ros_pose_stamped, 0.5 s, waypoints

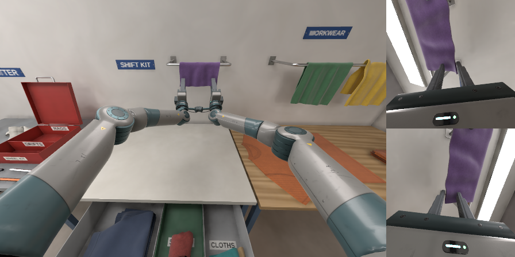R 992 -122 628, 89 0 46, -46 0 89, 37. L 994 61 626, 88 0 47, 47 0 -88, 39. Base. Head 0 32. Camera 148 0 821, 85 0 -53, 0 -100 0
right_pose: {position: {x: 0.9918, y: -0.1218, z: 0.6276}, orientation: {x: 0.364, y: 0.368, z: 0.605, w: 0.605}}
right_gripper: {position: 0.0375}
left_pose: {position: {x: 0.9942, y: 0.0609, z: 0.6260}, orientation: {x: -0.364, y: 0.365, z: -0.605, w: 0.607}}
left_gripper: {position: 0.0392}
base: {forward: 0.0000, left: 0.0000, turn_left: 0.000}
head: {pan: 0.001, tilt: 0.550}

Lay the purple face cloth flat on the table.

right_pose: {position: {x: 0.9917, y: -0.1225, z: 0.6274}, orientation: {x: 0.364, y: 0.368, z: 0.605, w: 0.605}}
right_gripper: {position: 0.0224}
left_pose: {position: {x: 0.9942, y: 0.0610, z: 0.6254}, orientation: {x: -0.364, y: 0.365, z: -0.605, w: 0.607}}
left_gripper: {position: 0.0224}
base: {forward: -0.0001, left: 0.0000, turn_left: 0.000}
